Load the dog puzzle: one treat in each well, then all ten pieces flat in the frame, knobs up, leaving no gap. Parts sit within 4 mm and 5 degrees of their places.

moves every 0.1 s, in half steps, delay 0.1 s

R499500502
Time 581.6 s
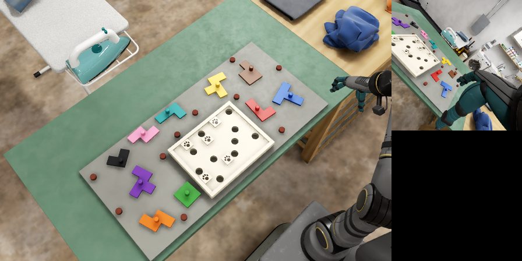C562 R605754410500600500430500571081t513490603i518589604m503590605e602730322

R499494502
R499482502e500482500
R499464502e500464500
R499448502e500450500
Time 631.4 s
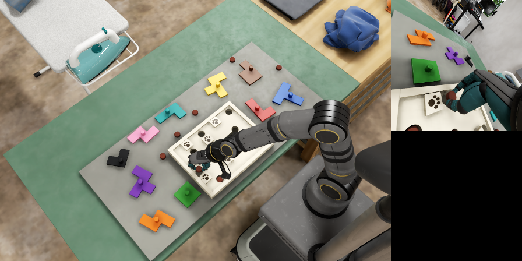C562 R495817382500600500401500515009t513524604i513553605m505538553e576715369

R501504503
R501504503t501508498i501492498
Rt500503499i500497499
R502502501500498500500t500499500i500501500
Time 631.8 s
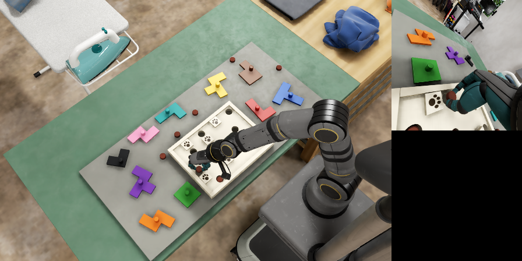C562 R495818382500600500401500515009t513524604i513553605m505538553e575715370

Rt500499500i500501500
Rt500498500i500502500
Rt500498500i500502500
R499500502
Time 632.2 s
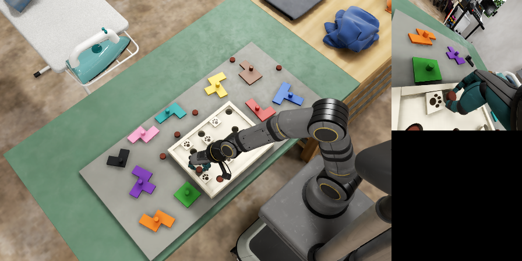C562 R495818382500600500401500514012t513522604i513555605m505538553e575715370

Ri500502500m500499502
Rm500499506
R499498502m500498506
R488490509i500501500m500499506
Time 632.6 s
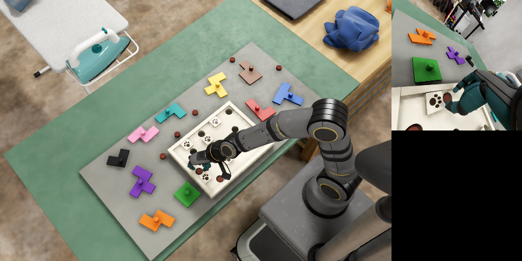C562 R495818382500600500401500514014t513521604i513557605m505537555e575715371

R473482516t500497500i500503500m500500504
R445480529
R422484540500504500500m500501502
R409490546500518500500
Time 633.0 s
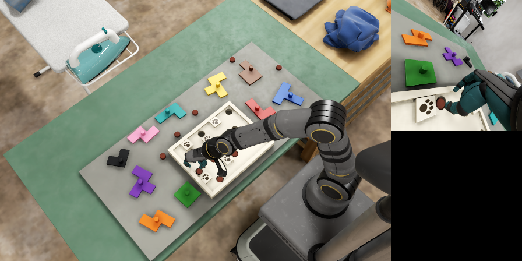C562 R490816384500600500401500514017t513519604i513560605m505536561e573716370

R410494544500536500500
R417500543500556500500
R422504540501566503500
R430510535503562503500
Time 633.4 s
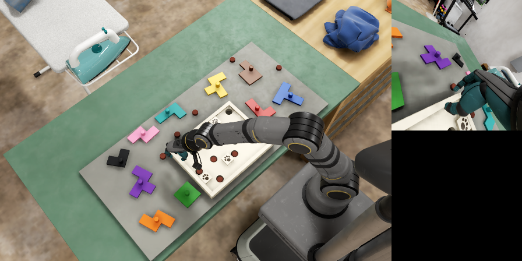C562 R474815392501600499405502532018t513518604i513561605m505537562e559723363

R444516527503548503500
R464524519501530503500
R481528512
R494524506
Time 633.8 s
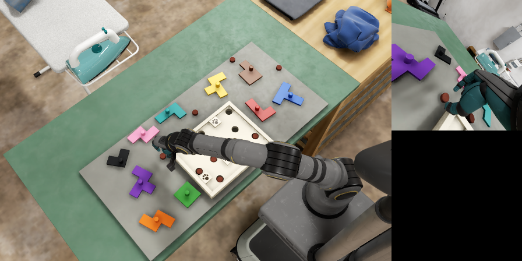C562 R464818397500600499420501560019t513518604i513561605m505537562e547733352

R499516504502500501500
R499510502
hold
hold
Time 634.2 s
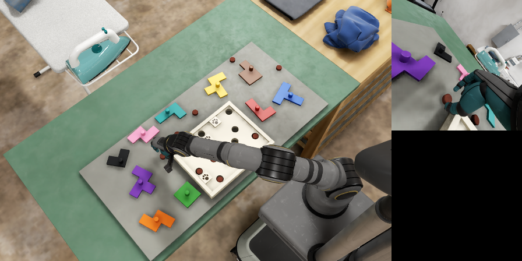C562 R462822397500600500421500561019t513518604i513561605m505537562e545736351

hold
R502510501
R502520501t500502500i499498500
R502522501t500505500i499495500
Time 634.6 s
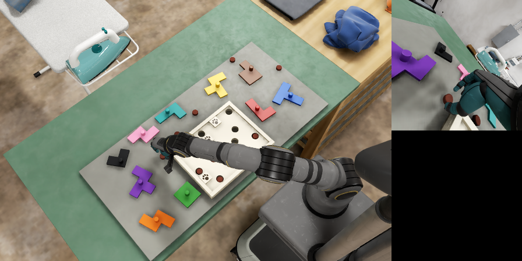C562 R462823397500600500421500561018t513518604i513561605m505537562e545736351

R502516501i500495500
Rt500504500i500495500
Rt500503500i500495500
Rt500503500i500495500
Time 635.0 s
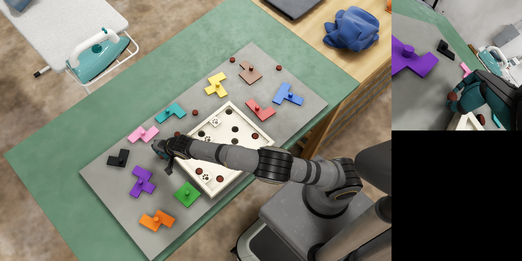C562 R462826397500600500421500561011t513523604i513555606m506537562e544738351

Rt500501500i500497499
Rt500505499i501494498m500500499
Rt501510498i502490497m500500497
Rt501511497
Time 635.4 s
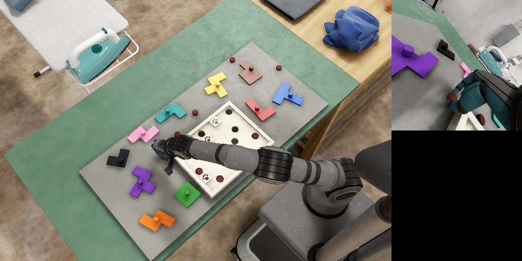C562 R462826397500600500421500561010t513523604i513553605m506537562e544738351

R501496503t501512497i502490497m500500497
R501480503m500500497
R503460503i501489497e512484491
R508444501m500500497
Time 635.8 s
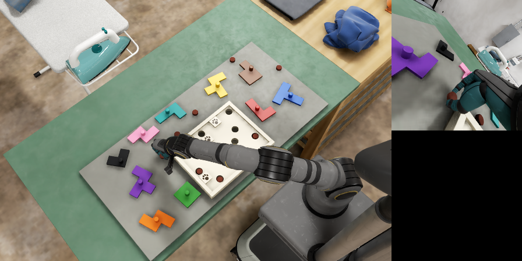C562 R462824397500600500421500561009t513524604i514553605m506537558e544737351

R516440502500496500500
R530448504498476499500
R545460505498452499500m500500498
R559476508498432499500
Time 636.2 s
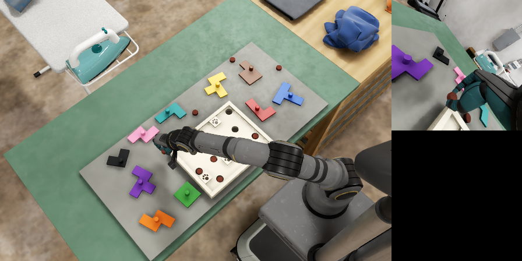C562 R466815397500600500416500555009t513524604i513553605m506537556e549731352

R564484506500420500500
R566492506500414500500m500501498e578474617
R568496507499412502500e568490601
R568504507497412501500
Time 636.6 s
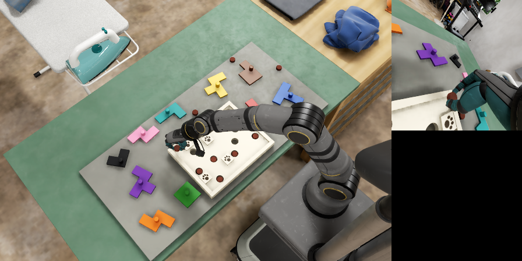C562 R477813398501600500400501509009t513524604i513553605m506538553e562722372

R564510506497418501500
R554516504497442501500
R539520503497468501500
R523518502
